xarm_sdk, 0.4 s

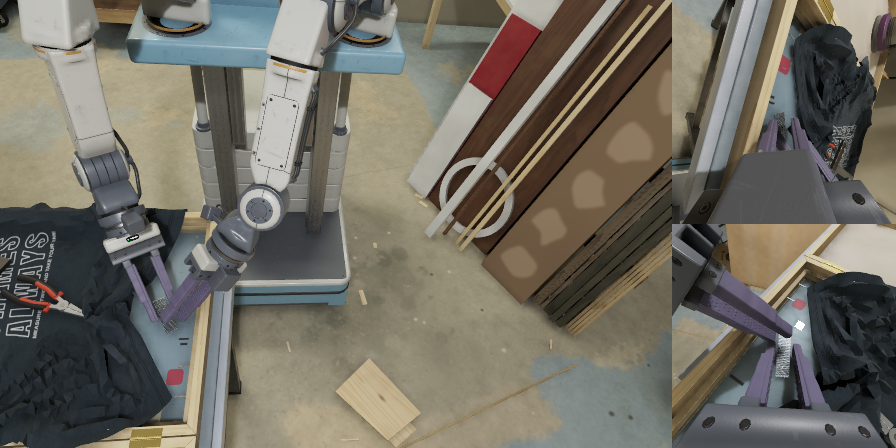R 800 -175 22, 62 34 -71, 47 -88 0, 24. L 815 -151 32, 32 -59 -74, 36 -65 67, 20. Camera 1173 7 702, -63 13 -77, 9 99 10
right.set_servo_cartesian([799.8, -175.0, 21.7, -180.0, -45.1, 28.2])
right.set_gripper_position(255)
left.set_servo_cartesian([814.5, -151.3, 31.8, 138.0, 0.1, 28.4])
left.set_gripper_position(208)

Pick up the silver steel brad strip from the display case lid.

right.set_servo_cartesian([800.1, -175.1, 18.5, -180.0, -45.1, 28.2])
left.set_servo_cartesian([814.5, -151.3, 31.9, 138.0, 0.1, 28.4])
